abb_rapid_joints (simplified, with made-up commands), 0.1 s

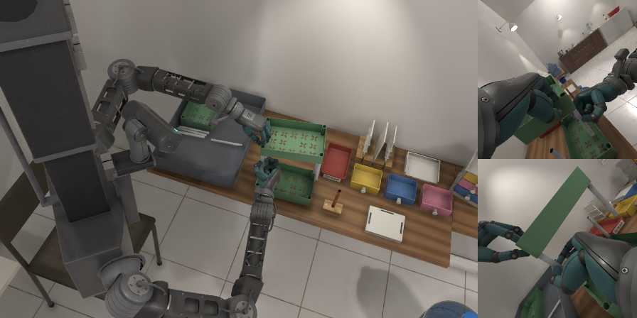R joints 57 22 -71 86 58 -3 87, 606 141 177, -8 100 -6, 99 8 6, 0, tips 19 38 105, 19 58 108, 6 45 62, -10 43 56. L joints 105 61 -98 106 96 -32 1, 607 159 254, 31 -27 -91, -64 65 -40, 0, tips 14 -41 123, 21 -54 125, 3 -52 124, -13 -50 121. Torso joints 209. Base. Camera 61 -747 1500, 28 55 -79, 92 -38 6
T_ROB_R: MoveAbsJ [57.4,22.4,-70.5,86.1,58.4,-3.5,86.5], v10, fine, tool0;
T_ROB_R: g_MoveTo 0.0;
T_ROB_R: Set_thumb [19.0,37.7,105.4];
T_ROB_R: Set_index [18.5,58.1,107.8];
T_ROB_R: Set_middle [6.2,44.8,62.4];
T_ROB_R: Set_ring [-10.2,42.9,55.9];
T_ROB_L: MoveAbsJ [105.4,60.6,-98.2,106.0,96.3,-32.1,0.8], v10, fine, tool0;
T_ROB_L: g_MoveTo 0.0;
T_ROB_L: Set_thumb [14.5,-41.2,123.5];
T_ROB_L: Set_index [21.2,-54.1,125.4];
T_ROB_L: Set_middle [3.3,-51.6,124.5];
T_ROB_L: Set_ring [-12.6,-49.6,120.6];
Set_torso [209.3];
Set_base [0.0,0.0,0.0];

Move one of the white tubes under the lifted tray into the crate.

T_ROB_R: MoveAbsJ [56.5,22.6,-69.9,86.6,58.0,-4.0,86.4], v50, fine, tool0;
T_ROB_R: g_MoveTo 0.2;
T_ROB_R: Set_thumb [19.8,50.8,97.7];
T_ROB_R: Set_index [21.6,44.1,98.8];
T_ROB_R: Set_middle [6.2,44.8,62.3];
T_ROB_R: Set_ring [-10.2,42.4,56.0];
T_ROB_L: MoveAbsJ [105.4,60.7,-98.0,105.9,96.9,-32.1,0.4], v30, fine, tool0;
T_ROB_L: Set_thumb [13.1,-78.5,101.4];
T_ROB_L: Set_index [18.4,-26.4,109.4];
T_ROB_L: Set_middle [4.9,-41.6,119.3];
T_ROB_L: Set_ring [-11.5,-44.1,118.0];
Set_base [0.0,-0.1,0.0];
